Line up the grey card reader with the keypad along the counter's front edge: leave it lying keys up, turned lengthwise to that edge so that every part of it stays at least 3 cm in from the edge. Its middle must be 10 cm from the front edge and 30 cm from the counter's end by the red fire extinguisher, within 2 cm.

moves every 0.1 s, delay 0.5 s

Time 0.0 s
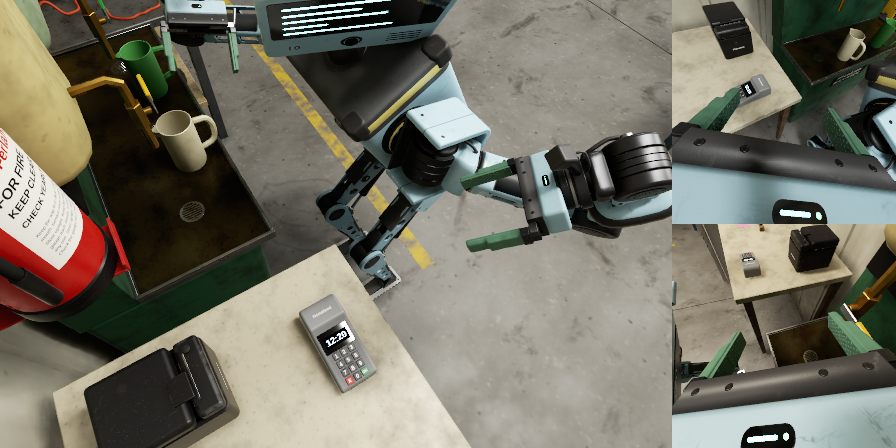C560 R435641417513553417408476470110e402673503 L549636331416555504511510599110e626672354

hold
L495500497500497500500
L487501492501493500500
L479502486502489500500
L473502481502485499500
L471503480502483499500
L472505480503482500500
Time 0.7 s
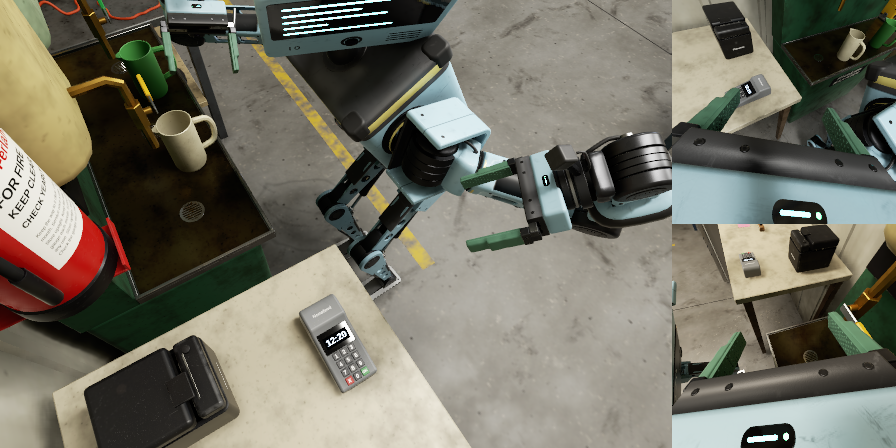C560 R435641417513554417408476470110e402673503 L549636330416555502509510599110e626672354

L473506480503482500500
L474506480502482500500
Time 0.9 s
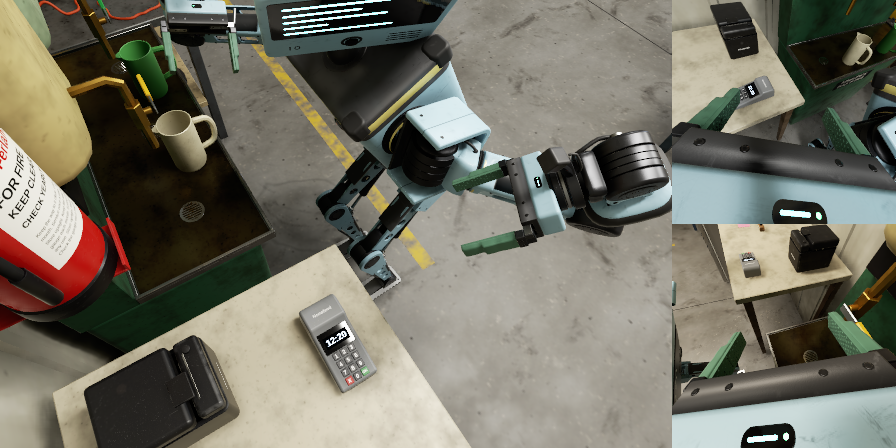C560 R435641417513553417408476470110e402673503 L544637327416555497501508600110e626670354

L476508480502482500500
L478509481502482500500
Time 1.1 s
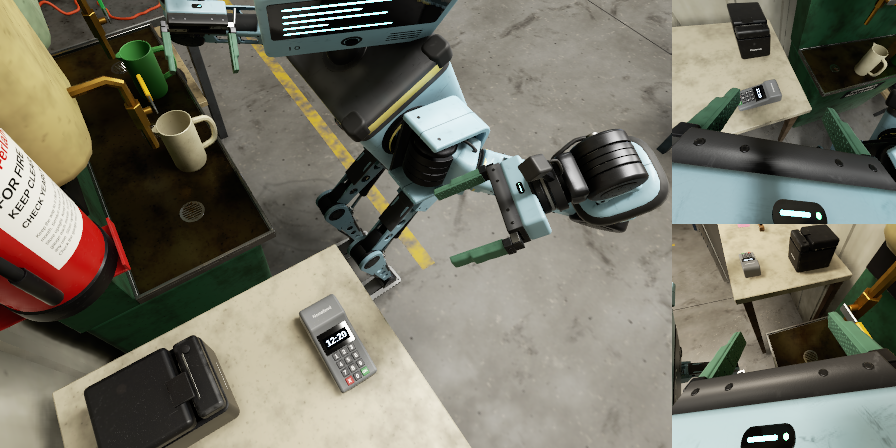C560 R435641417513554417408476470110e402673503 L537637323418556487488506599110e626665354

L480510483503481499500e492471497
L481511484503481499500e489475489
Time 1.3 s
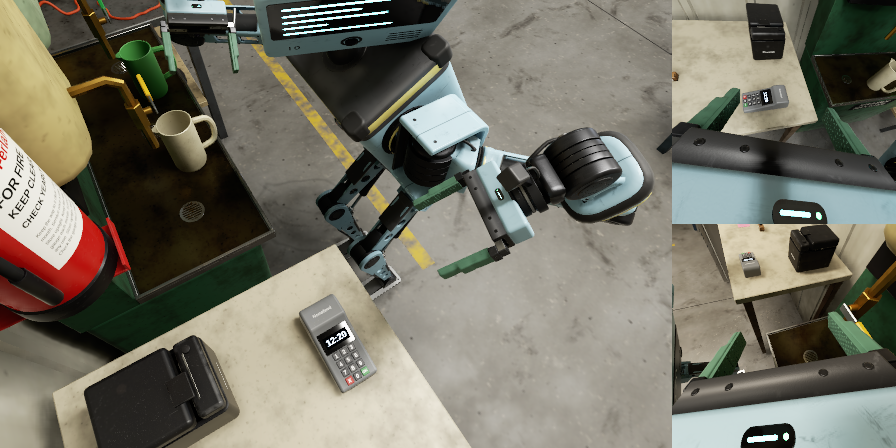C560 R435641417513554417408476470110e402673503 L531639318421557477475504597110e626660355

L481511485502482500500e487473491
L483512486503482500500e485474488
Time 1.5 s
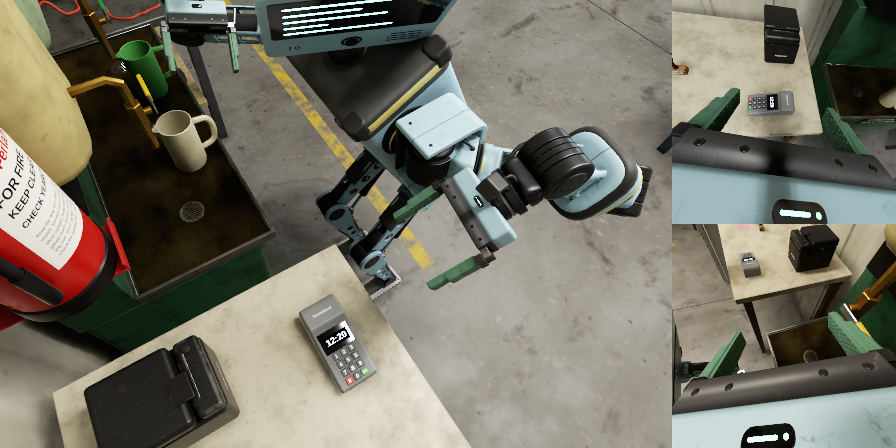C560 R435641417513554417408476470110e402673503 L524641313426558465459502591110e625653356

L485514488503482500500e483475486
L486515489503482500500e480471490
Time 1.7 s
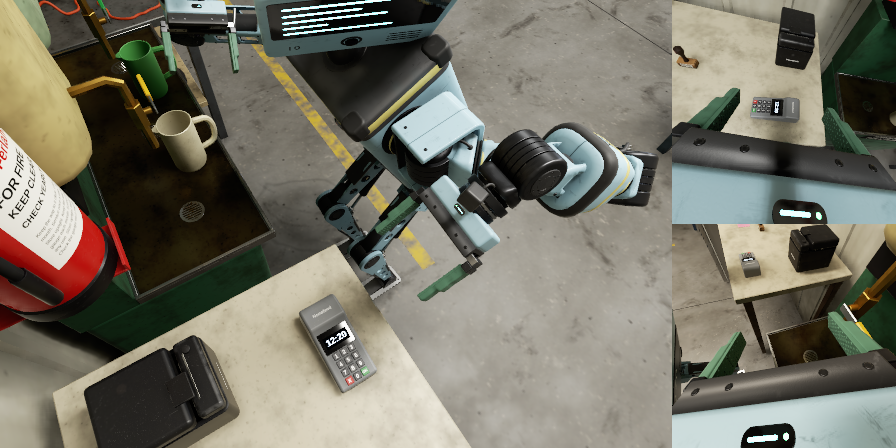C560 R435641417513554417408476470110e402673503 L521643310431559458449501586110e623647355

L487516491503482500500e477467493
L488517493503482499500e474469490
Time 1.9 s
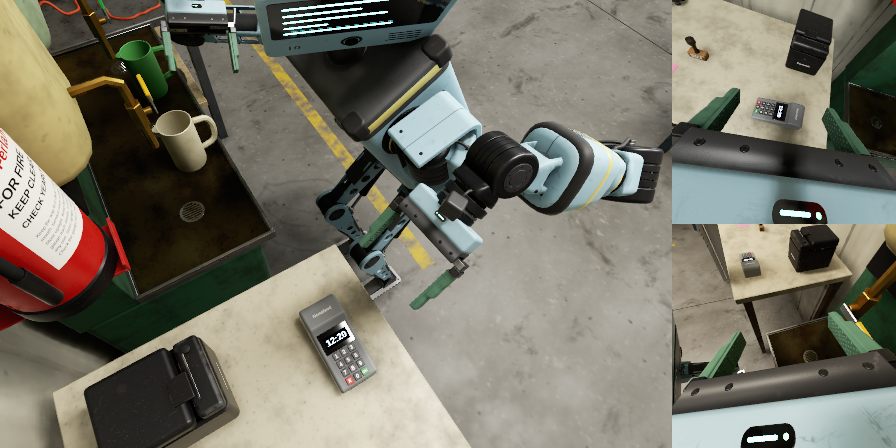C560 R435641417513554417408476470110e402673503 L517645307438560450437500578110e620641353

L489518494503482499500e471477481
L490518495503481500500e468478481
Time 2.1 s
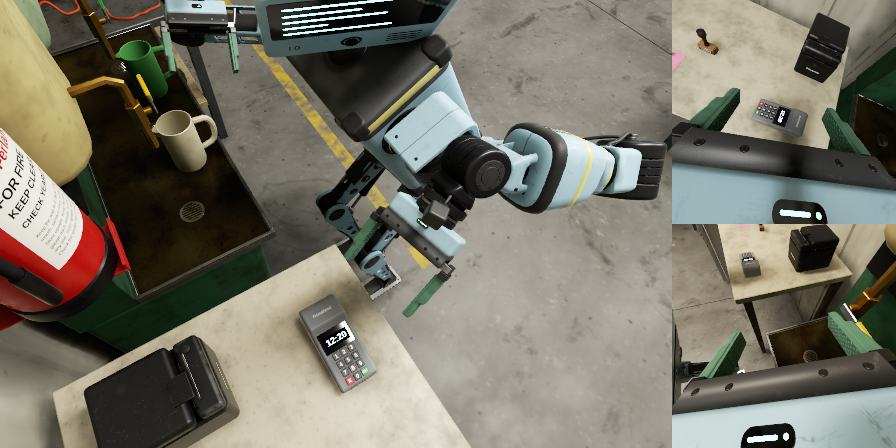C560 R435641417513554417408476470110e402673503 L513648304445561443427499568110e616635350

L490519497502481500500e466479481
L491520499502482499500e464483480
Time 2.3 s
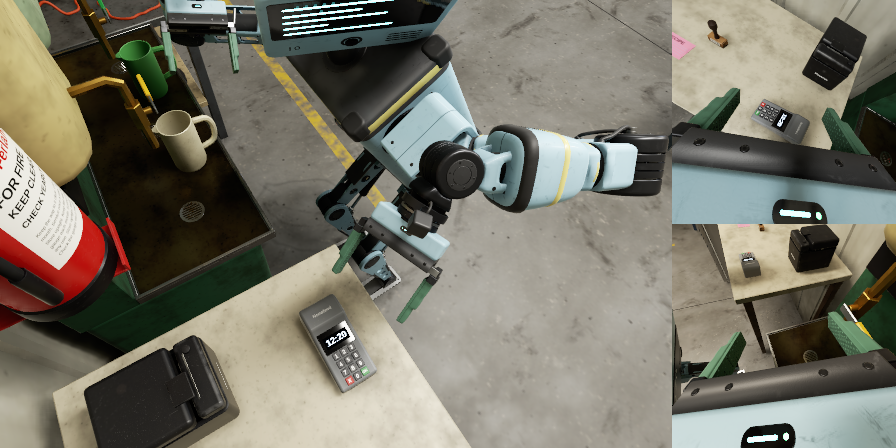C560 R435641417513554417408476470110e402673503 L510652302456563436416498555110e611628348

L491521501503482500500e461481484
L491522502503482500500e459484483
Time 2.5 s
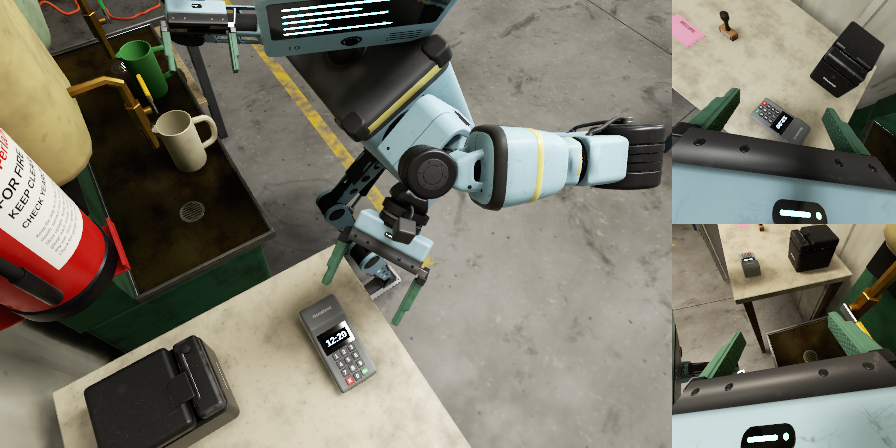C560 R435641417513554417408476470110e402673503 L508655301464565433411498546110e604622344

L491522504503482499500e457492478
L491523506503481499500e457499476
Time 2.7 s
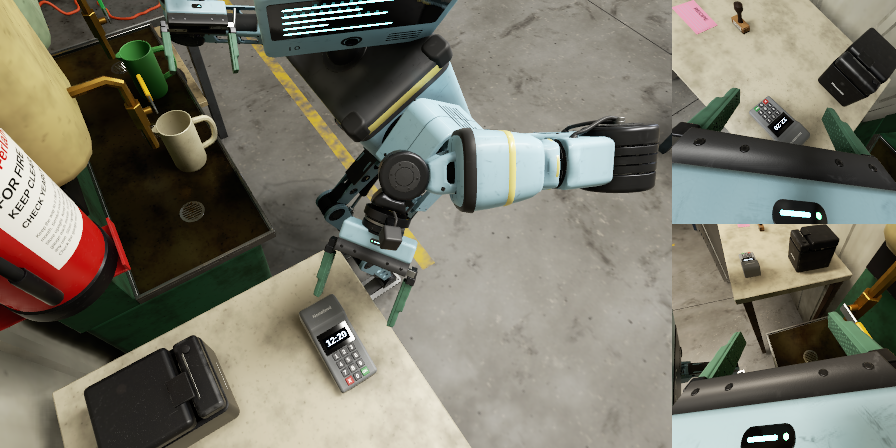C560 R435641417513554417408476470110e402673503 L505660300476566429404498529110e597617341

L491524508503481500500e456502478
L490525510503482500500e456504480
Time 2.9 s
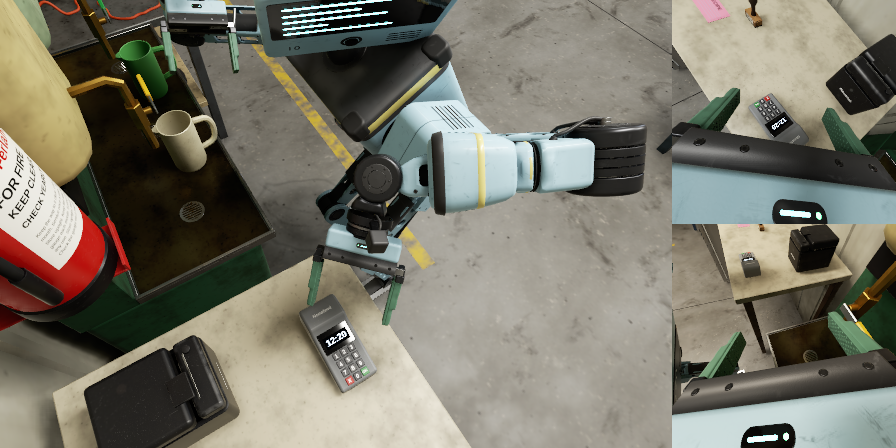C560 R435641417513554417408476470110e402673503 L503664300484567428402497519110e588613337

L491524511503483499500e457502486
L491522511503485499500e461502491
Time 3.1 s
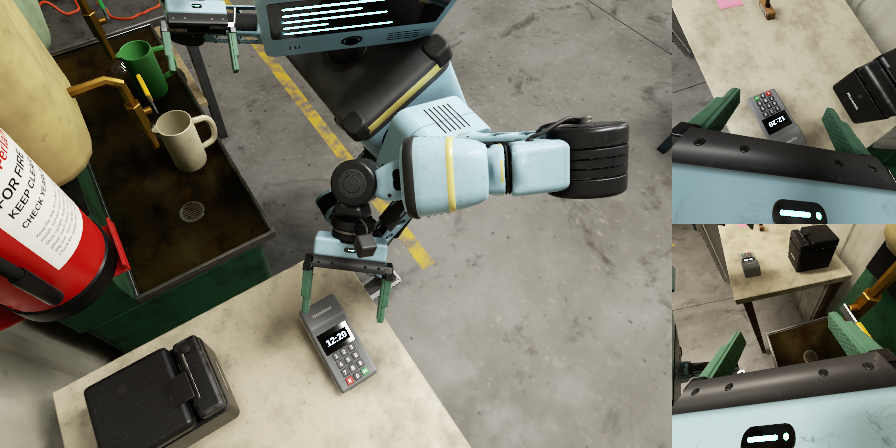C560 R435641417513554417408476470110e402673503 L501669301495569427400498505110e578611333

L492518510502487500500e468505491
L494515508502490500500e476506492
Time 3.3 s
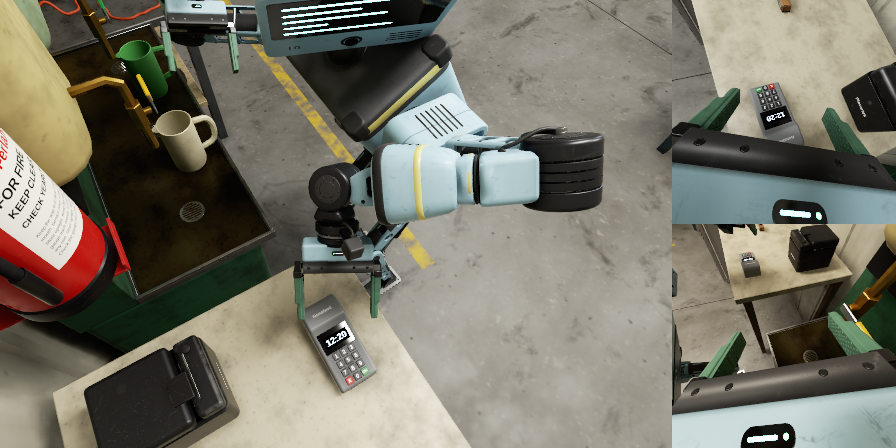C560 R435641417513554417408476470110e402673503 L499674303505570429400498491110e568611328

L496510505501494500500e485503496
hold
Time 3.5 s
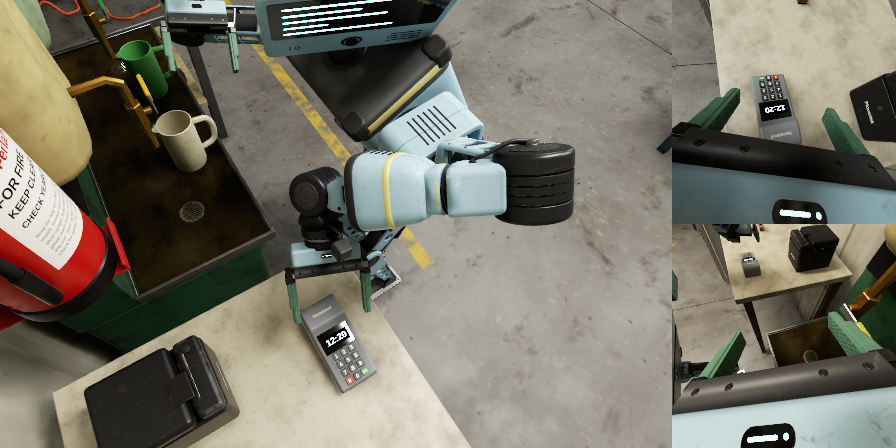C560 R435641417513554417408476470110e402673503 L497679306515572432403499478110e558612325

L500500501
hold
